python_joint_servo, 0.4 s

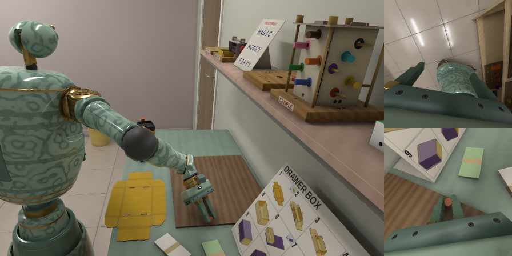R joints 101 116 -131 109 61 -94 -21, 122 -700 828, -30 -64 -71, -91 42 0, 17. L joints 7 -3 -9 111 51 -141 63, 371 179 725, 0 0 -100, 0 -100 0, 110. Torso joints 298. Base. Camera -586 -897 1482, 85 34 -40, 38 -92 4
right.servo_j([1.763, 2.027, -2.293, 1.897, 1.061, -1.641, -0.361])
right.gripper.move(0.017)
left.servo_j([0.119, -0.054, -0.164, 1.937, 0.894, -2.463, 1.098])
left.gripper.move(0.110)
torso.move(0.298)
base.move(0.000, 0.000, 0.000)

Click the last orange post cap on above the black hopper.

right.servo_j([1.735, 2.064, -2.207, 1.943, 1.102, -1.697, -0.385])
right.gripper.move(0.000)
